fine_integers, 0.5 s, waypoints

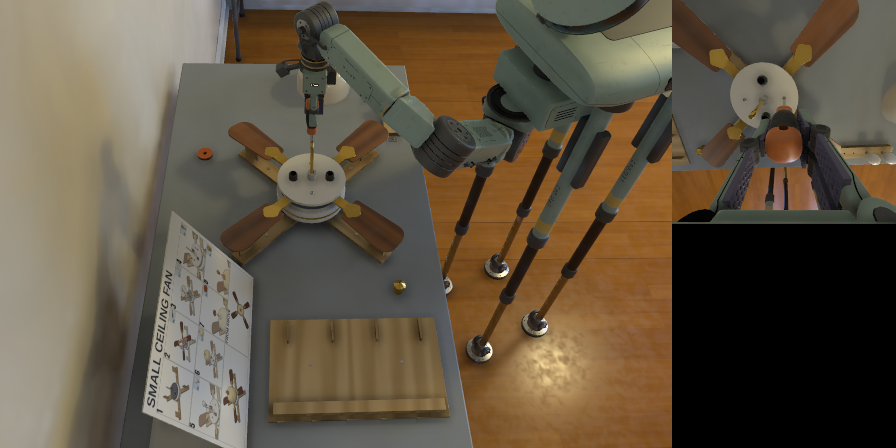R 655 -175 1053, 0 0 -100, -39 -92 0, 31. Base. Camera 1072 823 2042, -27 -54 -79, -92 39 5
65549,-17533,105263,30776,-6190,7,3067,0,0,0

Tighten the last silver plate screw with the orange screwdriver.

65496,-17893,105296,28876,12335,29,2547,-4,3,0
